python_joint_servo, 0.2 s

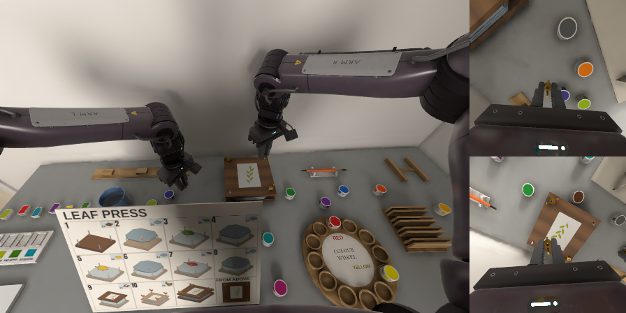R joints 116 22 -120 85 -73 26 118, 547 -127 162, 0 0 -100, -53 85 0, 14. L joints 106 31 -121 96 -66 12 26, 502 160 63, 0 0 -100, -80 60 0, 14. Torso joints 691. Base. Camera 136 -4 601, 67 -4 -74, -6 -100 0
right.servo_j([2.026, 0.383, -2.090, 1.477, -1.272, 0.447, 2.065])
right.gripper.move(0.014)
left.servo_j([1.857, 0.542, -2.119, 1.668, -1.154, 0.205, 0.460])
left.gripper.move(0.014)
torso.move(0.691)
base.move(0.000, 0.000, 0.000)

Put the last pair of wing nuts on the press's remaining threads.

right.servo_j([2.028, 0.383, -2.090, 1.476, -1.273, 0.449, 2.065])
right.gripper.move(0.000)
left.servo_j([1.971, 0.551, -2.098, 1.700, -1.225, 0.296, 0.469])
left.gripper.move(0.000)
torso.move(0.690)
